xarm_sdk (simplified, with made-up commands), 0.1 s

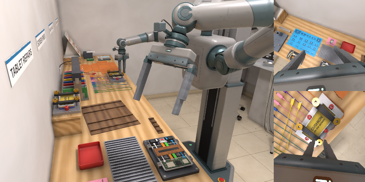R 401 -663 820, 0 0 -100, -87 -50 0, 36. L 576 538 1104, 41 25 -88, 52 -85 0, 128. Base. Camera 783 1025 1361, -27 -88 -39, -96 29 1
right.set_servo_cartesian([400.7, -663.1, 819.7, -179.9, -0.1, -59.9])
right.set_gripper_position(242)
left.set_servo_cartesian([576.3, 538.3, 1103.6, -179.8, -28.6, 31.3])
left.set_gripper_position(850)
base.move(0.0, 0.0, 0.0)

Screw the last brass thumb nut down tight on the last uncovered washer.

right.set_servo_cartesian([400.7, -662.7, 819.5, -179.9, 0.0, -25.7])
left.set_servo_cartesian([576.4, 538.4, 1103.5, -179.8, -28.6, 31.3])
base.move(0.0, 0.1, 0.0)
